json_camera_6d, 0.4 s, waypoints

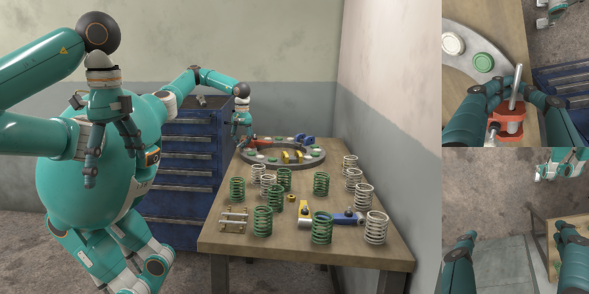R -200 33 612, 2 95 31, 29 -31 91, 126, tips 0 -75 146, 12 74 147, -12 74 147. L 90 -13 1412, 1 96 29, -91 -12 40, 3, tips 0 11 146, 12 -9 146, -12 -9 146. Base. Camera 1287, -2 -95 -31
{"right": {"position": [-0.200, 0.033, 0.612], "rotation": [-0.955, -0.075, 0.286, 0.295, -0.306, 0.905], "gripper": 0.126, "thumb": [0.000, -0.075, 0.146], "index": [0.012, 0.074, 0.147], "middle": [-0.012, 0.074, 0.147]}, "left": {"position": [0.090, -0.013, 1.412], "rotation": [-0.416, 0.269, -0.869, -0.909, -0.116, 0.400], "gripper": 0.003, "thumb": [0.000, 0.011, 0.146], "index": [0.012, -0.009, 0.146], "middle": [-0.012, -0.009, 0.146]}, "base": [0.000, 0.000, 0.000]}

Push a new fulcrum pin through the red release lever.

{"right": {"position": [-0.200, 0.033, 0.612], "rotation": [-0.955, -0.075, 0.286, 0.295, -0.307, 0.905], "gripper": 0.126, "thumb": [0.000, -0.075, 0.146], "index": [0.012, 0.074, 0.147], "middle": [-0.012, 0.074, 0.147]}, "left": {"position": [0.078, 0.003, 1.280], "rotation": [0.001, 0.259, -0.966, -1.000, 0.016, 0.004], "gripper": 0.002, "thumb": [0.000, 0.010, 0.145], "index": [0.012, -0.009, 0.147], "middle": [-0.012, -0.008, 0.146]}, "base": [0.000, 0.000, 0.000]}
